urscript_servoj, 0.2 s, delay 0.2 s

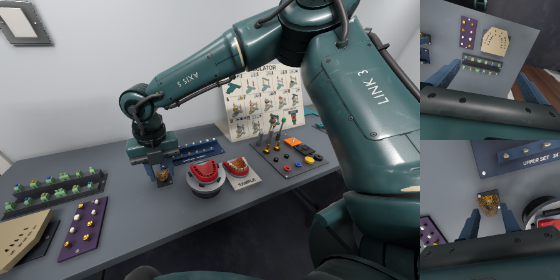R joints 130 10 -124 99 -51 65 69, 413 -15 39, 0 0 -100, -2 -100 0, 40. L joints -15 139 41 95 139 -98 34, 380 268 257, 0 0 -100, 0 100 0, 110. Torso joints 260. Base. Head -23 35. Camera 110 -34 346, 75 -32 -57, -39 -92 0
servoj([2.2657, 0.1693, -2.1589, 1.7245, -0.8838, 1.1267, 1.2039]) # right
rq_move(161) # right
servoj([-0.2659, 2.4276, 0.7143, 1.6620, 2.4244, -1.7185, 0.5937]) # left
rq_move(0) # left
set_torso([0.260])
set_base([0.000, 0.000, 0.0000])
set_head([-0.4001, 0.6113])

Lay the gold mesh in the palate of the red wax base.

rq_move(178) # right
